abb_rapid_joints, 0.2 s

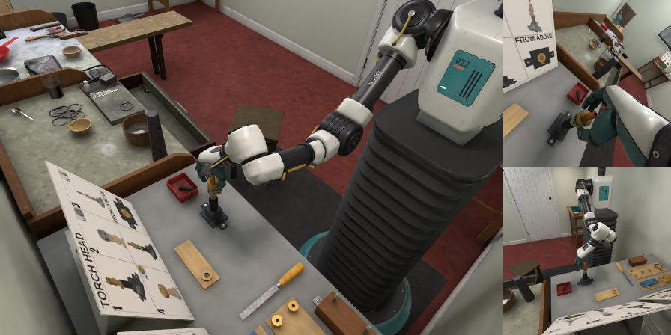R joints 39 -3 66 -39 -98 76, 564 -303 160, 0 1 -100, 14 -99 -1, 36, tips 15 21 124, 24 72 125, 6 73 126, -10 43 57, -22 41 51. Torso joints 435. Base. Camera 887 204 828, -47 -52 -71, -78 63 6
MoveAbsJ [39.2,-3.3,65.6,-39.1,-98.0,75.8], vmax, fine, tool0;
g_MoveTo 36.5;
Set_thumb [14.5,21.1,123.8];
Set_index [24.3,72.2,124.9];
Set_middle [6.3,73.0,125.6];
Set_ring [-10.2,42.7,56.6];
Set_little [-21.6,41.3,51.2];
Set_torso [434.9];
Set_base [0.0,0.0,0.0];

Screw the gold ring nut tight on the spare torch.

MoveAbsJ [31.6,-1.2,80.1,-30.3,-88.6,49.5], vmax, fine, tool0;
g_MoveTo 38.3;
Set_thumb [14.5,20.0,123.8];
Set_index [24.3,72.6,124.9];
Set_ring [-10.2,41.2,61.6];
Set_little [-21.6,39.5,56.0];
Set_base [-0.1,0.1,0.0];
